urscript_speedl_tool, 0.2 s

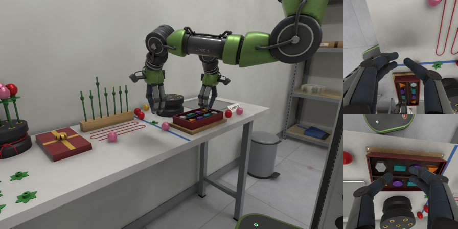R 153 249 886, -10 99 -4, -60 -9 -79, 35, tips 0 -26 145, 12 25 147, -12 26 146. L -61 212 722, 2 100 -3, -50 4 87, 11, tips 0 15 145, 12 -13 146, -12 -14 147. Base. Camera 334, 0 31 95, 100 1 0

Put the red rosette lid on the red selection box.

speedl(in_tool([-0.034, -0.123, -0.115, -0.16, -0.32, 0.15]), a=5) # right
rq_move(185) # right
set_thumb([0.000, 0.000, 0.000]) # right
set_index([0.000, 0.000, 0.000]) # right
set_middle([0.000, 0.000, 0.000]) # right
speedl(in_tool([0.000, 0.000, 0.000, 0.00, 0.00, 0.00]), a=5) # left
rq_move(232) # left
set_thumb([0.000, 0.000, 0.000]) # left
set_index([0.000, 0.000, 0.000]) # left
set_middle([0.000, 0.000, 0.000]) # left
set_base([0.000, 0.000, 0.00])
